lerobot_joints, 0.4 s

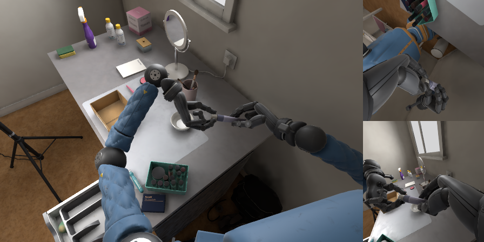R joints 80 31 -60 121 -134 59 -84, 530 48 291, 1 80 -61, 99 9 13, 7, tips 16 34 124, 25 59 125, 6 56 124, -14 43 57. L joints 73 35 -33 88 -56 103 7, 523 128 299, 11 -98 -14, 80 0 60, 10, tips 17 -32 124, 24 -58 125, 6 -58 124, -14 -43 56. Torso joints 243. Camera 107 182 847, 57 6 -82, 14 -99 2
{"right_j1.pos": 80.3, "right_j2.pos": 30.8, "right_j3.pos": -60.4, "right_j4.pos": 120.8, "right_j5.pos": -134.1, "right_j6.pos": 59.2, "right_j7.pos": -83.6, "right_grip.pos": 7, "right_thumb_x.pos": 16.4, "right_thumb_y.pos": 34.1, "right_thumb_z.pos": 123.8, "right_index_x.pos": 24.6, "right_index_y.pos": 58.8, "right_index_z.pos": 124.7, "right_middle_x.pos": 5.6, "right_middle_y.pos": 56.1, "right_middle_z.pos": 124.5, "right_ring_x.pos": -13.6, "right_ring_y.pos": 43.1, "right_ring_z.pos": 56.6, "left_j1.pos": 72.7, "left_j2.pos": 35.0, "left_j3.pos": -32.6, "left_j4.pos": 87.7, "left_j5.pos": -56.2, "left_j6.pos": 102.8, "left_j7.pos": 7.2, "left_grip.pos": 10, "left_thumb_x.pos": 17.5, "left_thumb_y.pos": -31.6, "left_thumb_z.pos": 123.6, "left_index_x.pos": 24.5, "left_index_y.pos": -58.2, "left_index_z.pos": 125.0, "left_middle_x.pos": 5.6, "left_middle_y.pos": -57.6, "left_middle_z.pos": 124.2, "left_ring_x.pos": -13.6, "left_ring_y.pos": -43.3, "left_ring_z.pos": 56.2, "t1.pos": 243.4}

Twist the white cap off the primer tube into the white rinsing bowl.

{"right_j1.pos": 80.3, "right_j2.pos": 30.7, "right_j3.pos": -60.4, "right_j4.pos": 120.8, "right_j5.pos": -134.1, "right_j6.pos": 59.2, "right_j7.pos": -83.6, "right_grip.pos": 0, "right_thumb_x.pos": 16.4, "right_thumb_y.pos": 41.1, "right_thumb_z.pos": 121.8, "right_index_x.pos": 24.6, "right_index_y.pos": 54.7, "right_index_z.pos": 123.6, "right_middle_x.pos": 5.6, "right_middle_y.pos": 52.1, "right_middle_z.pos": 122.5, "right_ring_x.pos": -13.6, "right_ring_y.pos": 42.1, "right_ring_z.pos": 57.6, "left_j1.pos": 67.3, "left_j2.pos": 33.3, "left_j3.pos": -34.5, "left_j4.pos": 77.5, "left_j5.pos": -34.1, "left_j6.pos": 96.8, "left_j7.pos": 38.8, "left_grip.pos": 0, "left_thumb_x.pos": 18.5, "left_thumb_y.pos": -38.6, "left_thumb_z.pos": 121.6, "left_index_x.pos": 24.5, "left_index_y.pos": -52.2, "left_index_z.pos": 123.0, "left_middle_x.pos": 5.6, "left_middle_y.pos": -55.5, "left_middle_z.pos": 123.8, "left_ring_x.pos": -13.6, "left_ring_y.pos": -42.3, "left_ring_z.pos": 57.2, "t1.pos": 243.4}
